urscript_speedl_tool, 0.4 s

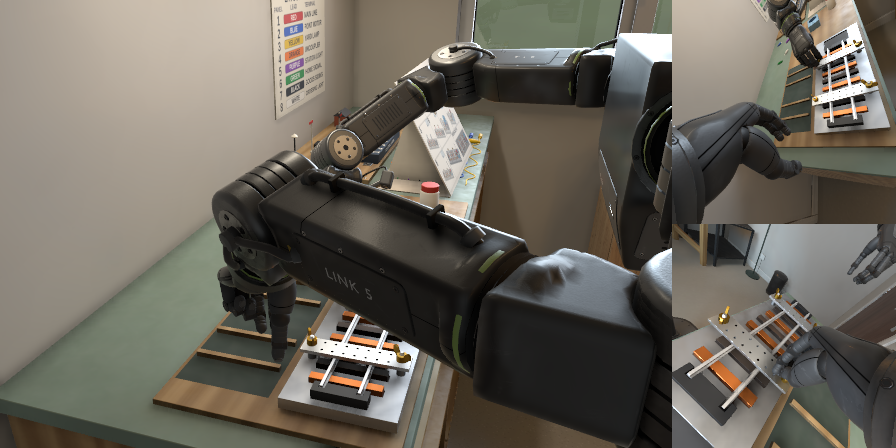R 27 451 796, 14 99 -2, -11 0 -99, 0, tips 11 42 102, 18 39 103, 3 51 105, -11 48 102, -23 45 92. L -63 340 490, 0 100 0, 31 0 -95, 36, tips 12 -15 105, 20 -63 105, 6 -64 105, -9 -34 55, -18 -33 50. Base. Camera 514, 0 41 91, 100 0 0

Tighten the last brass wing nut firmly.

speedl(in_tool([-0.001, 0.007, 0.000, -0.09, 0.00, 0.69]), a=5) # right
rq_move(254) # right
set_thumb([0.000, 0.001, -0.002]) # right
set_index([0.000, 0.000, 0.000]) # right
set_middle([0.000, 0.000, 0.000]) # right
set_ring([0.000, 0.000, 0.000]) # right
set_little([0.000, 0.000, 0.000]) # right
speedl(in_tool([0.000, 0.000, 0.000, 0.00, 0.00, 0.00]), a=5) # left
rq_move(140) # left
set_thumb([0.000, 0.000, 0.000]) # left
set_index([0.000, 0.000, 0.000]) # left
set_middle([0.000, 0.000, 0.000]) # left
set_ring([0.000, 0.000, 0.000]) # left
set_little([0.000, 0.000, 0.000]) # left
set_base([0.000, 0.000, 0.000])
